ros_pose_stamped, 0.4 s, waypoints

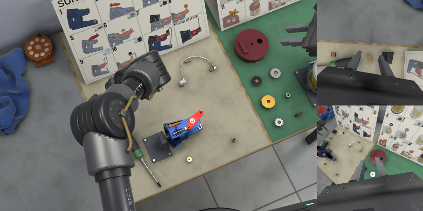R 569 -332 213, 50 50 -71, 71 -71 0, 30. L 582 192 69, -3 43 -90, 99 -11 -8, 50. Base. Camera 152 192 1372, 29 -10 -95, -36 -93 -1
right_pose: {position: {x: 0.5692, y: -0.3319, z: 0.2134}, orientation: {x: -0.853, y: -0.354, z: -0.354, w: 0.148}}
right_gripper: {position: 0.0305}
left_pose: {position: {x: 0.5824, y: 0.1916, z: 0.0695}, orientation: {x: -0.733, y: -0.644, z: -0.135, w: 0.173}}
left_gripper: {position: 0.0500}
base: {forward: 0.0000, left: 0.0000, turn_left: 0.000}

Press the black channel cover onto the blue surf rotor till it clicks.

right_pose: {position: {x: 0.5692, y: -0.3318, z: 0.2134}, orientation: {x: -0.853, y: -0.353, z: -0.354, w: 0.148}}
left_pose: {position: {x: 0.6033, y: 0.1949, z: 0.0704}, orientation: {x: -0.854, y: -0.466, z: -0.189, w: 0.135}}
base: {forward: -0.0001, left: 0.0000, turn_left: 0.000}
